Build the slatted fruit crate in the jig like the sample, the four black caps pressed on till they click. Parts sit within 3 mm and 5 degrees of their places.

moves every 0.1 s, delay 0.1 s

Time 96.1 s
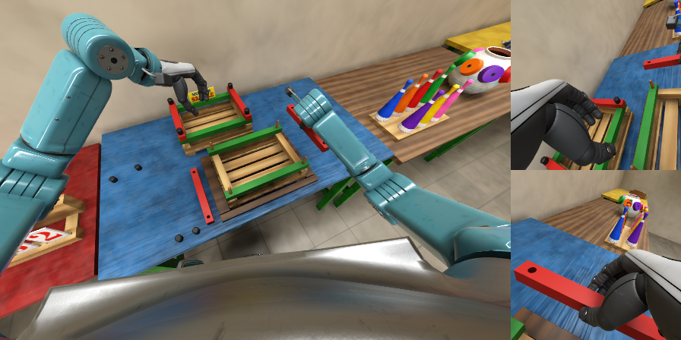C558 R542607364482591538591501540021t515528624i522564625m504565625e573590287 L458574346517598505461511408040t515480624i521425625m504426625e392566277

R474502486 L485532459502517509500
R487504492499500500500 L489540463503516509500
L492544467504516510500
L494547472505516510500
L495550476506515510500
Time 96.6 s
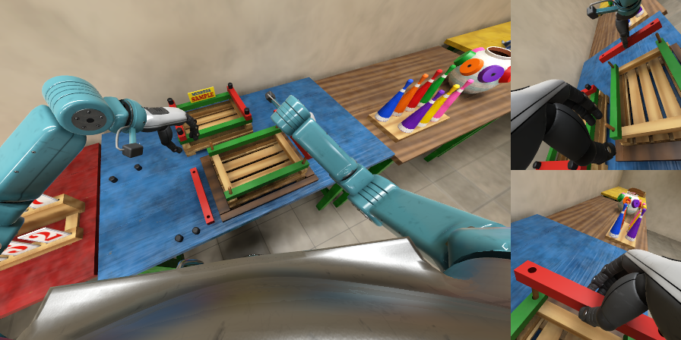C558 R533607359482591538592502540021t515528624i522564625m504565625e569592287 L450593326501600509434507425040t515480624i521425625m504426625e380571258

L496551479506515510500
L497552483507515510500
L499553487508514510500
L499552489509514509500
L500544492508512507500
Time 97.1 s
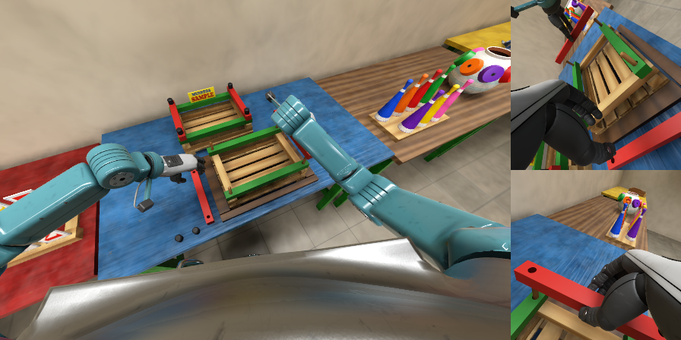C558 R533607359482591537592502540021t515528624i522564625m504565625e569592287 L448621317487596524415502447040t515480624i521425625m504426625e379577246

L500535495506509505500
L500525498505506504500
L500516499503504502500
L500508499501502501500
hold
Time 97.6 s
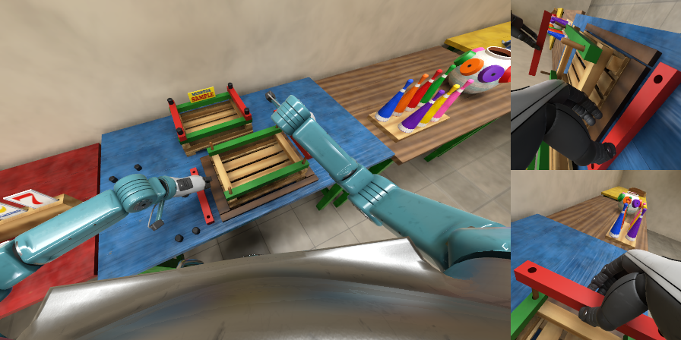C558 R533607359482591537592502540021t515528624i522564625m504565625e569592287 L447635316484592535409500459040t515480624i521425625m504426625e380580243

hold
hold
hold
L500499501
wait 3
R499505500
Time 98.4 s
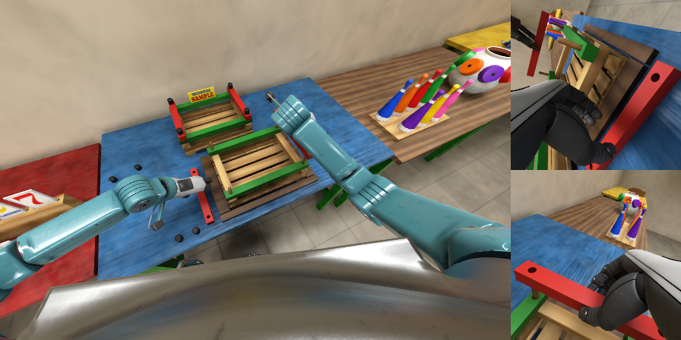C558 R533607359482591537592502540021t515528624i522564625m504565625e569592287 L447635316484592535409500459040t515480624i521425625m504426625e380580243

R499509500501500499500t503515496i499490497
R500511500
R500510500
R500509500
R500508500
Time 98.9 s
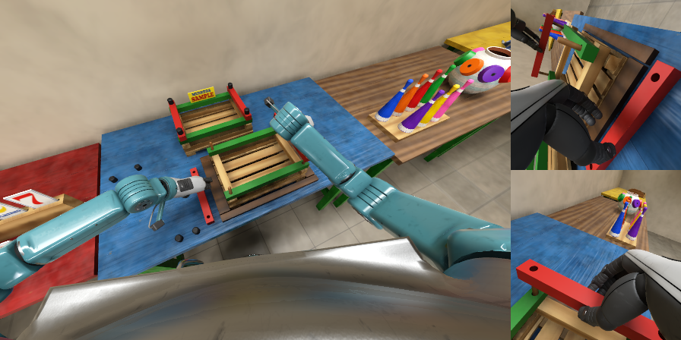C558 R533612359483591538592501540021t516528624i521564625m504564625e569593285 L447635316484592535409500459040t515480624i521425625m504426625e380580243

hold
hold
hold
R501501500501500500500
R502502500502499501500
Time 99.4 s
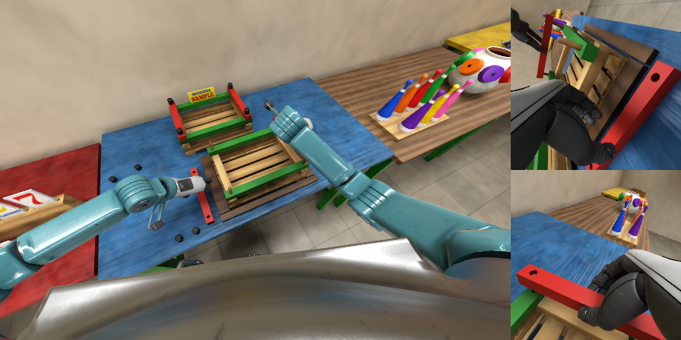C558 R533614359482591539592501540021t516528624i521564625m504564625e569594284 L447635316484592535409500459040t515480624i521425625m504426625e380580243

R503502500502498501500
R502502500502498501500
R500500499501500501500
hold
R499500500500501500500t501516496i499490497m500496499
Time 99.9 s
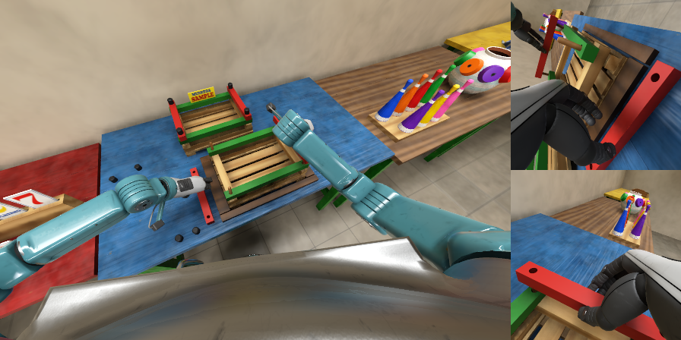C558 R533614359480589540591501541021t516528624i521564625m504564625e571594283 L447635316484592535409500459040t515480624i521425625m504426625e380580243

hold
hold
hold
R501506500 L501512500501500500500t500499500i500501500
R502513501500500499500 L501523500t501493499i500504499m500502499
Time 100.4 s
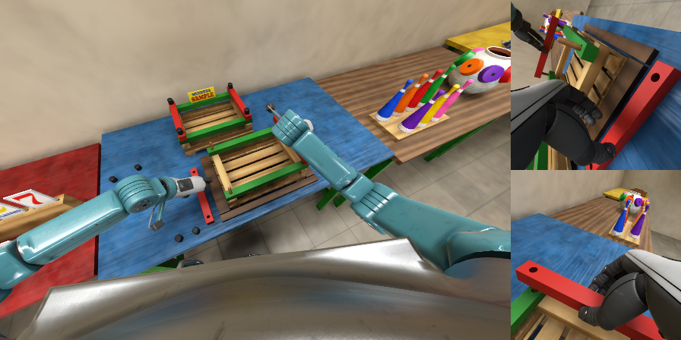C558 R533615359481589540591501541021t516528624i521564625m504565625e570595282 L448637316484592536409500459040t515480624i521425625m504426625e381580243

R501515500 L501525499t500498500i500501500m500501500
R500513500t501512497i500492498m501497499 L500520500t500495500i500503500m500502500
R500509500t500504499i500498499m500499499 L500512500t500501501i500500501
Rt500499500i500501500m500501500 L500503500501500500500t500497500i500504500m500504500
R500500500501500500500t500499500i500502500m500502500 Lt500497500i500505500m500504500
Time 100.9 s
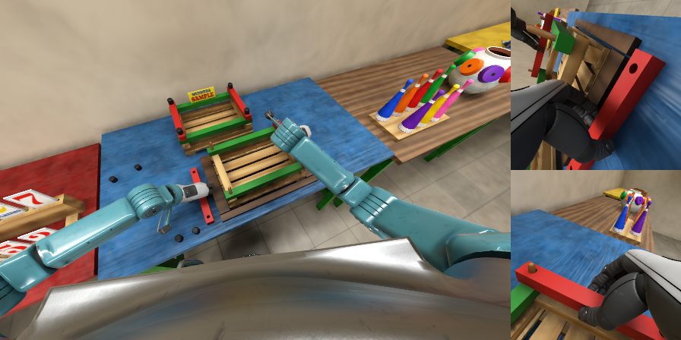C558 R533621359482590541591500541023t515527625i521565625m504565625e570596281 L448646316484592536409500459032t515476624i521429626m504429625e383583242

Rt500499500i500502500m500502500 L500500500500500500500t500496500i500506500m500504500
Rt500498500i500502500m500503500 L500500500499500500500t500496500i500505500m500504500
Rt500495500i500505500m500506500 Lt500497500i500505500m500504500
Rt500495500i500505500 L500500500t500501500i500501500m500504500
Rt500497500i500504500 Lm500502500
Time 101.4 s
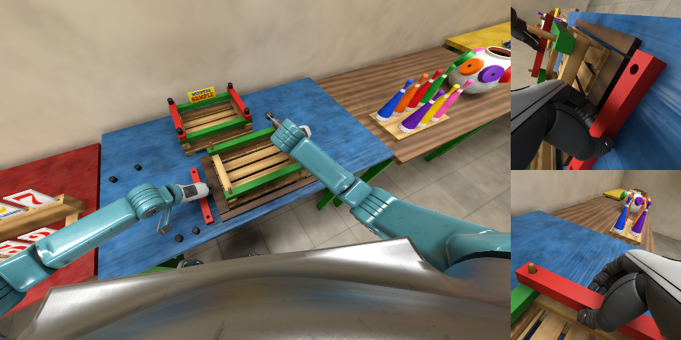C558 R533621359482589541591500541033t515522625i521570625m504571625e570596280 L448645316484592536409500459024t515473625i521435626m505434625e383583242

Lt500493499i500505499
Lt501486497i500509498m500502499
R500493500 L500494500t501482495i500511496m500503498
R501480499499498500500e505494507 L501484500m500504498
R504467497499493500500t500498500i500503500m500502500e513491509 L502472502i499512496m500505498
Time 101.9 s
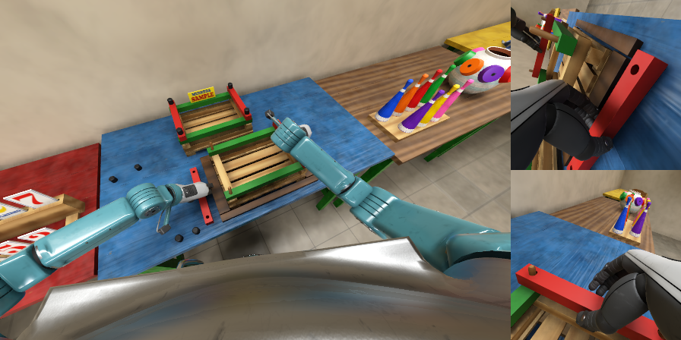C558 R533617359481589541591500542036t515521625i521572625m504572625e571595282 L448643316484592536409500459021t515471624i521436625m505434625e382582242

R509458494499487500500e523489507 L505462504
R517459487499483499500m500502500e533489500 L510457507i499512497
R525465479499482499500e542489491 L516456511
R531477474499482500500 L520458514
R533489473499483500500 L523460516
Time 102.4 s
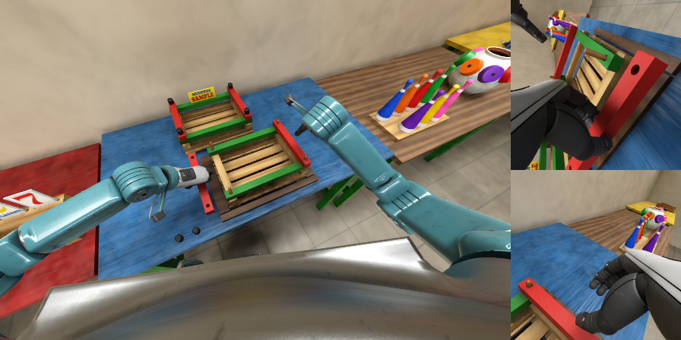C558 R543598350471590533575500566040t515520625i521575625m504575625e590589279 L454621320484592536409500459021t515471624i521436626m504435625e383579251

R528499477499486499500 L526463518
R518506484499491499500 L528467519
R509508492499495500500 L526478518
L520492515
L513499509
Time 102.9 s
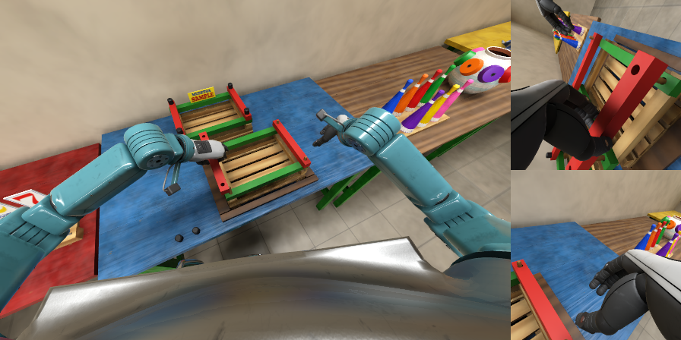C558 R551600342467591527563500577040t515520625i521575625m504575625e604586268 L467607329484592536409500459021t515471624i521436626m504435625e394580267

R500500500500500500500 L505501504
hold
hold
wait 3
L500500499
hold
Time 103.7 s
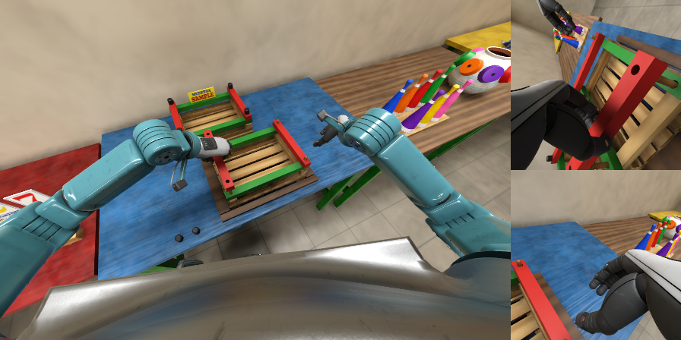C558 R552600342467591527563500577040t515520625i521575625m504575625e604586268 L469608330484592536409500459021t515471624i521436626m504435625e395581268

hold
Lt503484496
hold
L500501500
L500504500500500499500
L499507500499500498500
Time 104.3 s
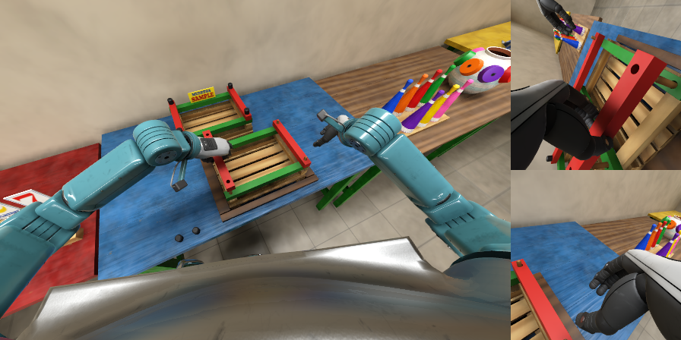C558 R552600342467591527563500577040t515520625i521575625m504575625e604586268 L469608330484592536409500459021t516471624i521436626m504435625e395581267

L499508500
L500507500
L500507499
L500507499
L500507500
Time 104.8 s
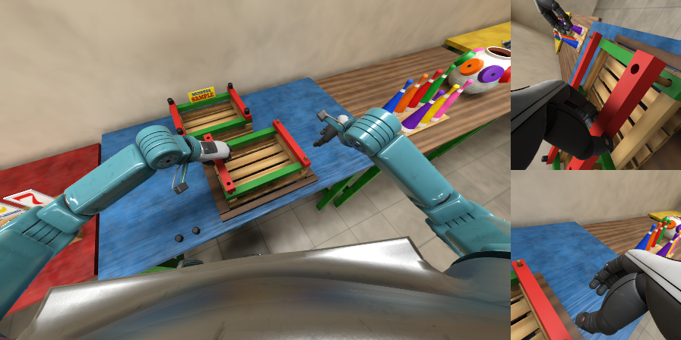C558 R552600342467591527563500577040t515520625i521575625m504575625e604586268 L468612330486593535409501459021t516471624i521436626m504435625e395582265

L500506500
L500504500
hold
hold
Lt501484495m500504499
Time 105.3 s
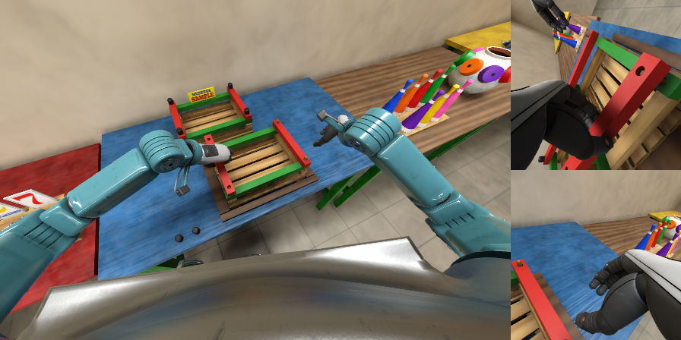C558 R552600342467591527563500577040t515520625i521575625m504575625e604586268 L468614330486592535409501459021t516471624i521436626m504435625e395583265

hold
L500500501499500499500
L501501501498501499500
L501501501498501499500
L501501501499501499500
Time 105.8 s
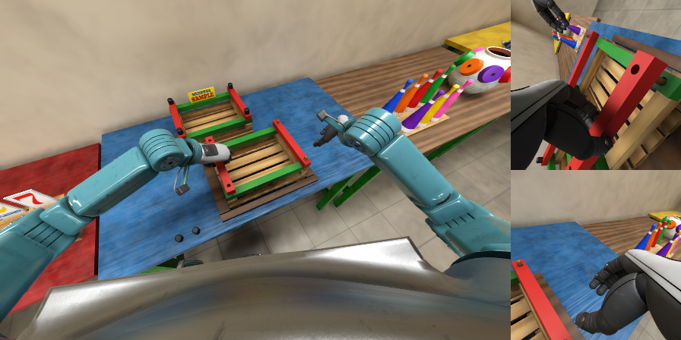C558 R552600342467591527563500577040t515520625i521575625m504575625e604586268 L469615330487593533408502460021t515471624i521436626m504435625e395582265

L500501501499500499500
L499500500499499500500
hold
hold
hold
L501507500501500501500
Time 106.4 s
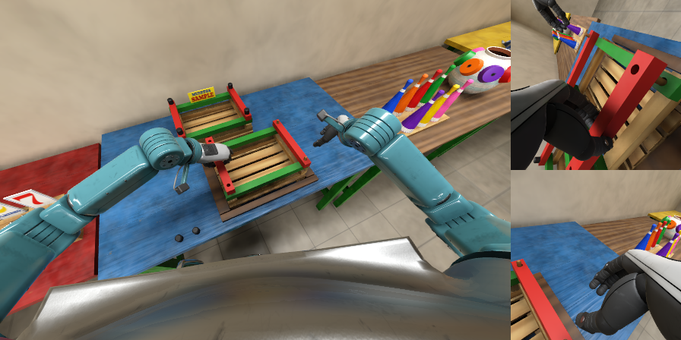C558 R552600342467591527563500577040t515520625i521575625m504575625e604586268 L469615330487594532409501459021t515472624i521436626m504435625e395582265

L502513500502500501500
L501515500
L500513500501500500500t501488497i500509497m500503499
L500508500t500496499i500503499m500501500
L500503500501500501500t500501500i500499500m500499500
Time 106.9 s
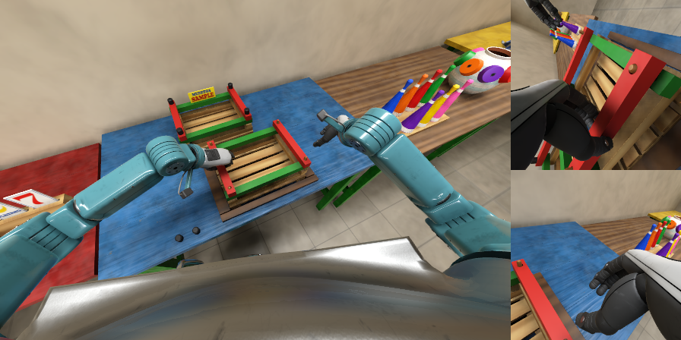C558 R552600342467591527563500577040t515520625i521575625m504575625e604586268 L469621330486593534409501459021t515472624i521436626m504435625e396585263

Lt500501500i500499500m500498500
L500500500500500500500t500501500i500498500m500498500
Lt500502500i500498500m500497500
Lt500505500i500493500m500495500
Lt500506500
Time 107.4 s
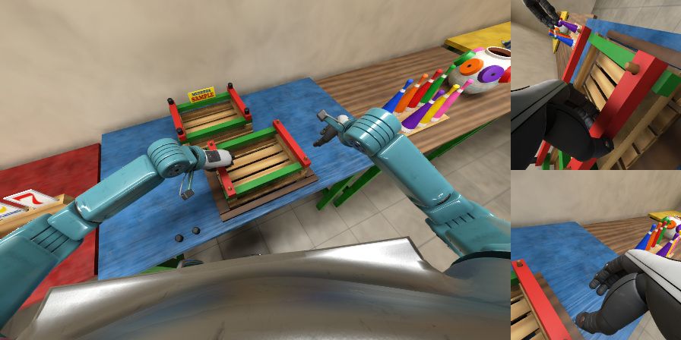C558 R552600342467591527563500577040t515520625i521575625m504575625e604586268 L469621330486593535409501459027t515475624i521433626m504432625e396585263

Lt500503500
Rt500502500i500499500m500498500 L499499500i500499500
R499492500500497500500t500504500m500499500 L498490500499498500500
R499482501500494500500t500501500m500499500 L497480500499496499500
R496469504500489500500i500498500m500499500 L490479502497492498500
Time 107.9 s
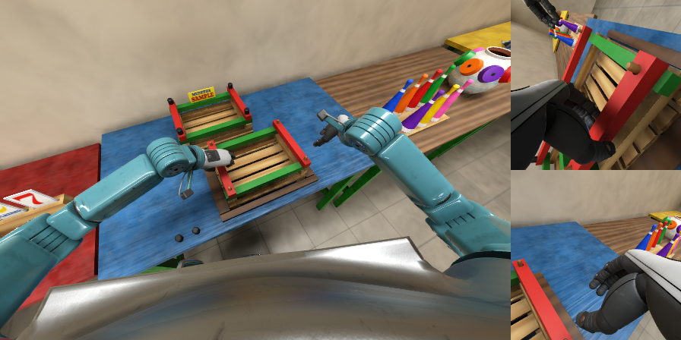C558 R551597342466591526561500579037t515522625i521574625m504573625e604585269 L468618330485593534410501457036t515479624i521428626m504428625e396584264

R492459506500485500500 L480484504494487497500
R482456509501483500500i500499500e496482530 L474491505493483496500
R472460512501482501500e487484535 L471496505494482496500e489494494
R461471511500482501500e478490534 L470499506494483495500
R453483508500482501500 L470500506494483495500m500499500
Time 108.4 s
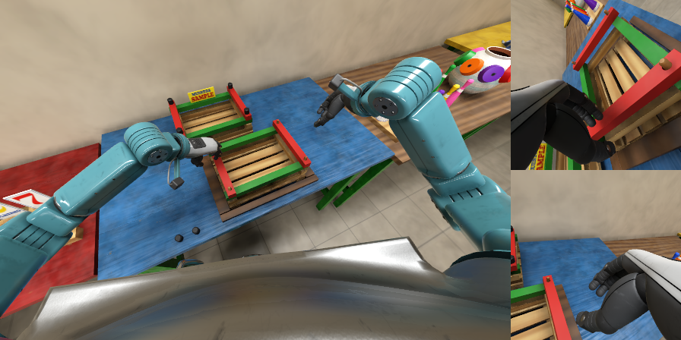C558 R542577346460590516536500593037t515521625i521572625m504572625e600577285 L456612332484597520424501435036t515479624i521428626m504428625e390580262

R449496503500482501500 L470502505494483494500
R449505497500482501500 L470503505495483494500
R450513491500481501500 L470503505496483494500
R452518487501481501500 L470503504496483494500
R455521483500482502500 L470504505497483494500
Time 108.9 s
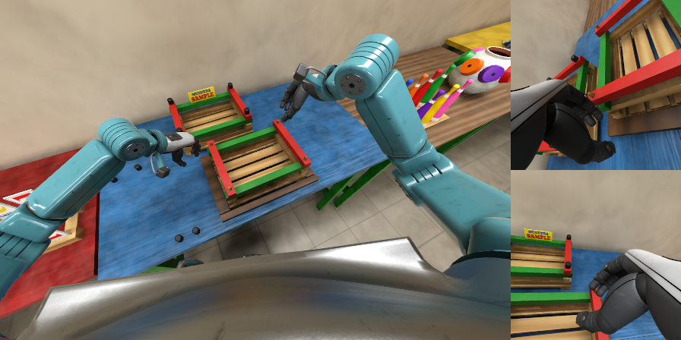C558 R515578345456590501502500600037t515521625i521572625m504572625e586580292 L441613335491599506448501414036t515479624i521428626m504427625e386579256

R457523480500482502500 L470505505497483493500
R459525477500482501500 L470505504497483493500
R462526475500482501500 L470505504498483493500
R464526472500482501500 L470506504498483493500
R465527470500482501500 L470506504499483493500
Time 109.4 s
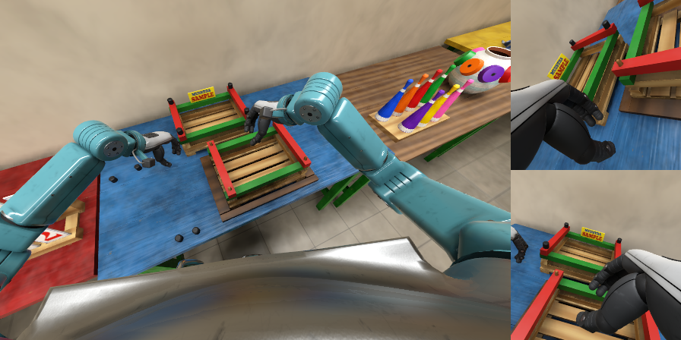C558 R492591333457589486469500595037t515521625i521572625m504572625e577586290 L425616337504600500478501402036t515479624i521428626m504427625e382579250

R467527470500482501500 L470507503499483493500
R468527468499482501500 L470507503500483493500
R469527467499482501500 L471508504500483492500
R470527466499482501500 L471508503501483492500
R472527464500486500500 L470508503501483493500
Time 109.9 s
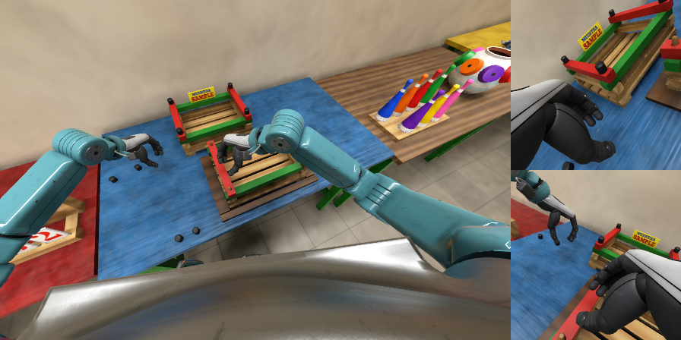C558 R474606316463588471439500579037t515521625i521572625m504572625e570592286 L409620339518598502510500400036t515479624i521428626m504427625e380579244

R474528463500490500500 L470509503502483493500
R475528462 L472510503502483493500
R477528461500498501500 L472511502502483493500
R478528460e487514477 L472511502503482493500
R479528461 L473512502504482494500
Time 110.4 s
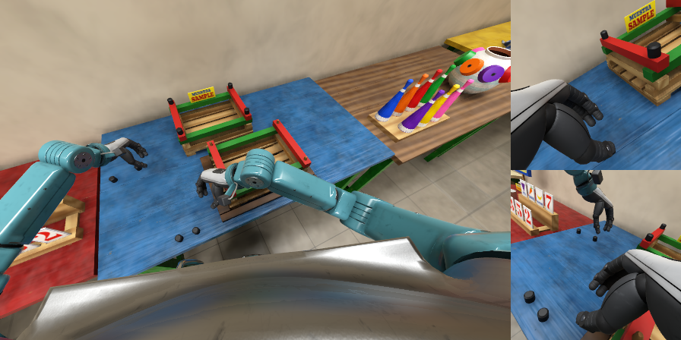C558 R461621295467588467429500571037t515521625i521572625m504572625e562600276 L394625341529595513541500409036t515479624i521428626m504427625e380581240

R482527465 L474513502504483494500
R486524469 L475515502504484494500
R491519478 L480515501504486495500
R495514488 L487514501504488496500
R498508496 L492510500503491498500
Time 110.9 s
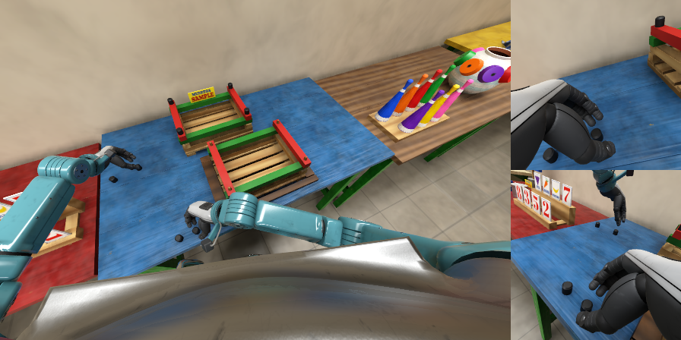C558 R453633280467588467429500571037t515521625i521572625m504572625e557605266 L382632343534590529565500424036t515479624i521428626m504427625e384586237

R499503499 L496508500501494499500
L498505500
hold
hold
R495503506t500502500i500499500m500498500 L494504506501500500500t500498500i500503500m500501500
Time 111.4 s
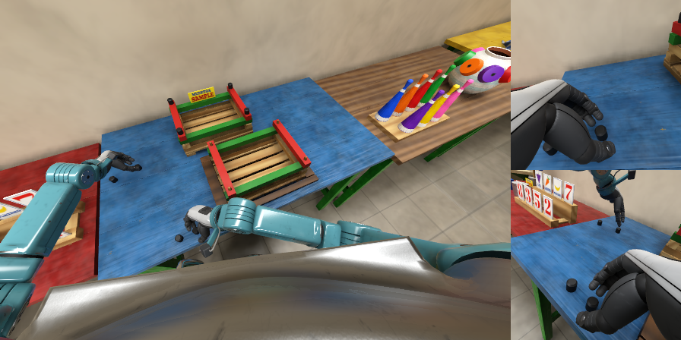C558 R452635279466588467429500571037t515521625i521572625m504572625e557605265 L380635343533588533571500429036t515479624i521428626m504427625e386588237

R489508512t500503500m500499500 L489508511t500497500
R489514512t500507499i500496500m500498500 L489514511t500493499i500505499m500502500
R493518507t500501500i501500500m500499500 L493518508t500499500i500501500m499500500
R497519503t500504499i500497499m500498499 L497519504m500502500
R500516501t500501500i500498500m500497500 L499516501t500499500i500502500m500503500
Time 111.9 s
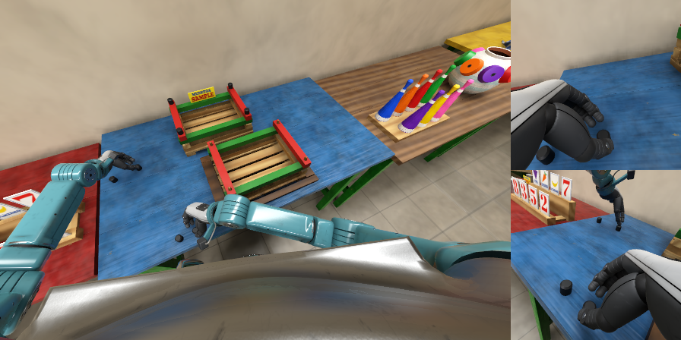C558 R448641283467588467429500571030t515525624i521570625m504570625e553604266 L376642348533588533571500429029t515474624i521431625m504429625e388589243

R500510500t500504500i500496500m500495500 L500510500t500496500i500506500m500505500
Lm500505500
Rt500503500i500496500m500495500 Lt500496500i500506500m500505500
Rt500504500i500496500m500495500 Lt500496500i500506500m500505500
Ri500496500m500495500 Lt500496500i500506500m500505500
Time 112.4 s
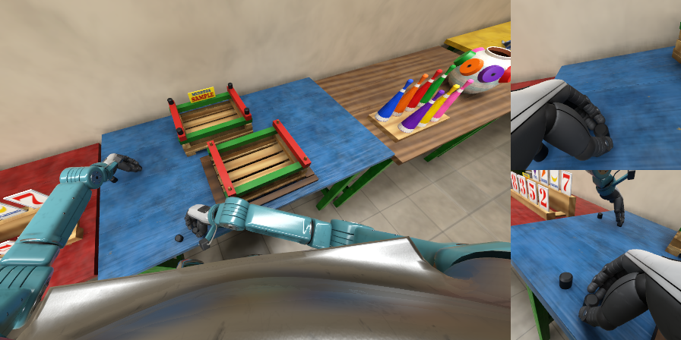C558 R448645283466588467429500571020t515529624i521565625m504564625e553604266 L376645348533588534571500429019t515471624i521437626m504435625e389589243

Rt500503500i500496500m500495500 Lt500501500i500501499m500505500
Rt500498500i500496500m500501500 Li500500499m500505500
Rt500503499i500499500m500499499 Lt500497499i500504499m500500499
Rt500508498i500498499m500498499 Lt501491498i500507499m500500499
Rt500509498
